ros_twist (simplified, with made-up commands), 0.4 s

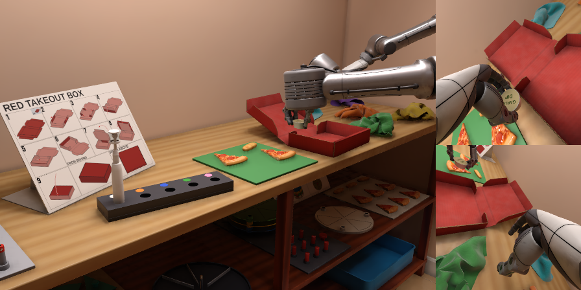R 583 -406 1033, 0 0 -100, 84 54 0, 46, tips 12 8 133, 16 94 135, 7 47 80, -11 43 71. L 622 -2 989, 1 0 -100, -91 42 -1, 43, tips 14 -20 134, 25 -79 136, 6 -79 135, -11 -74 132. Base. Camera 23 1378 1360, 54 -79 -30, -82 -57 0

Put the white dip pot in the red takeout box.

right_twist: {linear: {x: 0.000, y: 0.000, z: 0.000}, angular: {x: 0.00, y: 0.00, z: 0.00}}
right_gripper: {position: 0.046}
right_thumb: {thumb_x: 0.000, thumb_y: 0.000, thumb_z: 0.000}
right_index: {index_x: 0.000, index_y: 0.000, index_z: 0.000}
right_middle: {middle_x: 0.000, middle_y: 0.000, middle_z: 0.000}
right_ring: {ring_x: 0.000, ring_y: 0.000, ring_z: 0.000}
left_twist: {linear: {x: -0.001, y: -0.225, z: -0.044}, angular: {x: 0.00, y: 0.00, z: 0.00}}
left_gripper: {position: 0.028}
left_thumb: {thumb_x: 0.000, thumb_y: 0.000, thumb_z: 0.000}
left_index: {index_x: 0.000, index_y: 0.000, index_z: 0.000}
left_middle: {middle_x: 0.000, middle_y: 0.000, middle_z: 0.000}
left_ring: {ring_x: 0.000, ring_y: 0.000, ring_z: 0.000}
cmd_vel: {linear: {x: 0.000, y: 0.000}, angular: {z: 0.000}}
